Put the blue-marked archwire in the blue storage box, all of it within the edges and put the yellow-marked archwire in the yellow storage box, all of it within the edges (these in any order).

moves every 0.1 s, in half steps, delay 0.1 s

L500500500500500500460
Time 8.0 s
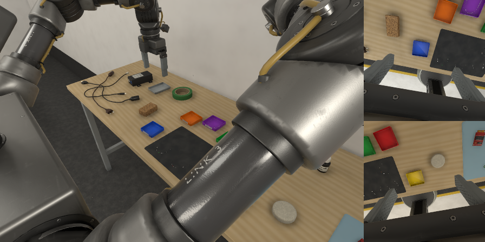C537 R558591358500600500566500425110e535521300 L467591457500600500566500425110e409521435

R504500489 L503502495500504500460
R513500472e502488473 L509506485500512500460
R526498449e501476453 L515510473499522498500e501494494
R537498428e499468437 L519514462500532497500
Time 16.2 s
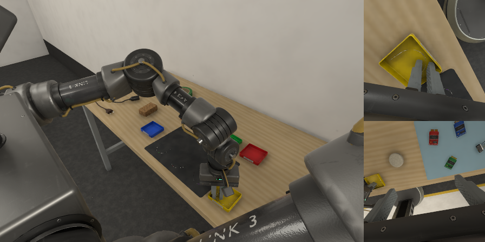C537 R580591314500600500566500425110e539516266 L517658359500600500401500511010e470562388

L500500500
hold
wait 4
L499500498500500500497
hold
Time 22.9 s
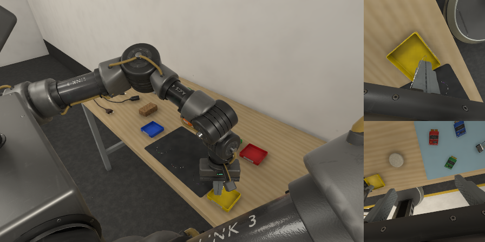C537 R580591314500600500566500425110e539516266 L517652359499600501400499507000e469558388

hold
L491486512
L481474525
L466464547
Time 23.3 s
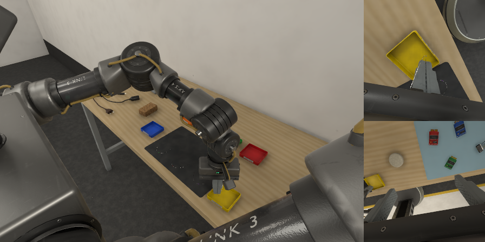C537 R580591314500600500566500425110e539516266 L517651359499600501400499507000e469558389

L452466565498498501500
L443472583
L436482591e444474597
L432490594e438478597
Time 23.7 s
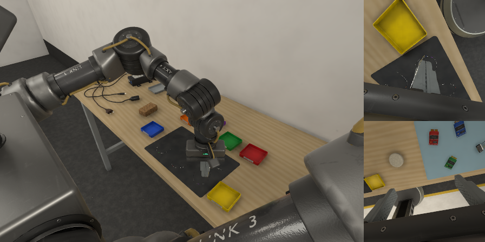C537 R580591314500600500566500425110e539516266 L508644371499600501400499506000e462552403

L432494594500500500500e435484592
L432498594e431490587
L432500594e427494582
L432500594e424490575
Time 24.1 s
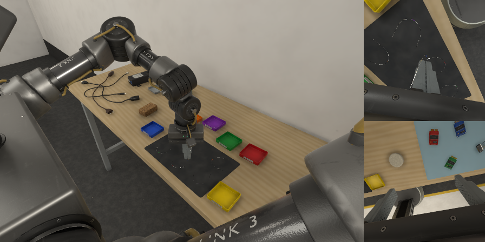C537 R580591314500600500566500425110e539516266 L493643392500600501400500506000e449549422

L432500594498498501500
L432500594
L432500594
L431500597
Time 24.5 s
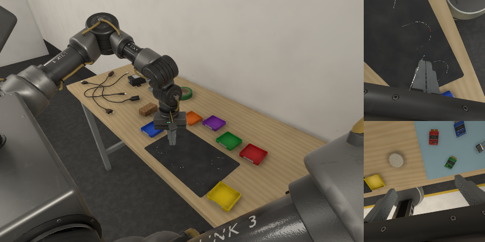C537 R580591314500600500566500425110e539516266 L481643408500600500400500505000e433548437

L433500596e413496548
L432500594e414498542
L433502593e414500537
L433508593e416504533
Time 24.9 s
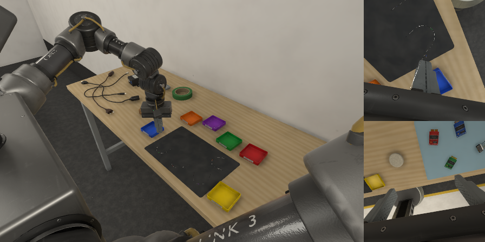C537 R580591314500600500566500425110e539516266 L467643428500600500400500506000e415548447

L437516588500498500500
L445524576
L457532562
L469534542
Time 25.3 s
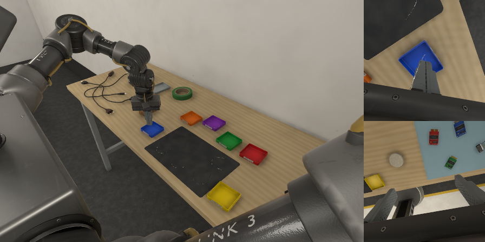C537 R580591314500600500566500425110e539516266 L454647446500600499400500505000e400550453

L481530525
L491516512
hold
L500500500
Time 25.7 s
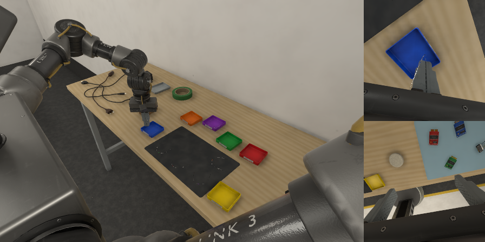C537 R580591314500600500566500425110e539516266 L450652451500600500400500505000e396554454

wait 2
L499502498
L499504496
L498506494
L498506494
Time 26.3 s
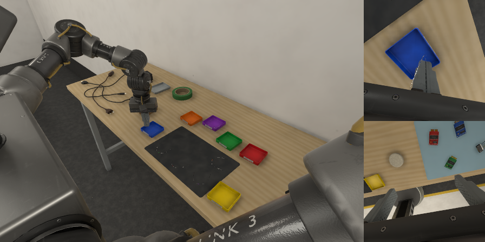C537 R580591314500600500566500425110e539516266 L450652451500600500400500505000e396554455

L497506492500498500500
L497506492
L496508495
L499510498
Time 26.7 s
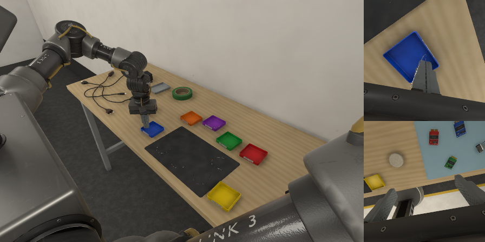C537 R580591314500600500566500425110e539516266 L450653449499600500400499504000e396555455

L500510500
L500510500
L500510500e500512503
L500510500e498518504
